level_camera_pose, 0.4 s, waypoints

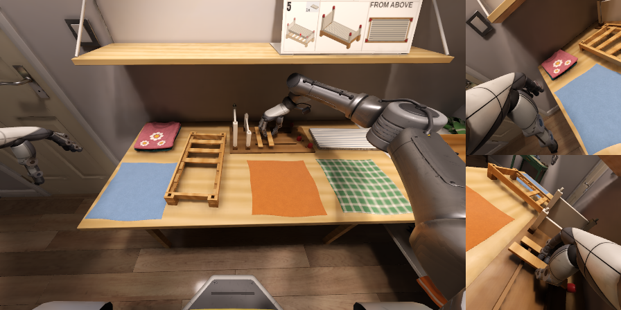R 178 463 608, 0 100 0, -100 0 -2, 17, tips 16 34 134, 25 67 135, 6 67 135, -11 67 131. L -493 330 296, 0 100 0, 0 0 -100, 104, tips 9 10 133, 25 -112 135, 6 -113 135, -11 -113 131. Base. Head 0 45. Camera 1290, 0 71 70, 100 0 0
R544616402500600500400500498017t500500500i500500500m500500500r500500500 L377583324500600500500500400104t500500500i500500500m500500500r500500500 B500500500 E500500

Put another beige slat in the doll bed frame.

R541609375500600500400500507002t500518494i498490497m500496499r500497499 L377582324500600500500500400104
